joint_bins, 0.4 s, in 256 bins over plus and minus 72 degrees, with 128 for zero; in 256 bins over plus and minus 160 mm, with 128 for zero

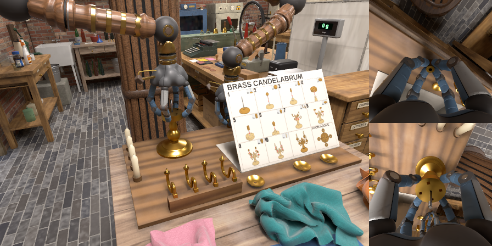R joints 35 75 -112 118 65 -78 -60, 506 -51 171, 0 0 -100, -85 52 0, 73, tips 0 -46 178, 46 0 178, 0 47 178, -47 0 178. L joints 60 71 -134 121 48 -67 67, 427 234 45, 0 0 -100, -98 18 0, 15, tips 0 17 179, 17 0 179, 0 -17 179, -17 0 178. Torso joints 561. Base. Camera 1278 -249 515, -86 27 -44, 32 95 -4

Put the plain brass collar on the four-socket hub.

128 128 128 128 128 128 128 102 128 109 134 155 128 138 129 155 139 101 126 138 128 128 128 128 128 128 128 0 128 128 128 128 128 128 128 128 128 128 128 128 128 128 128 128
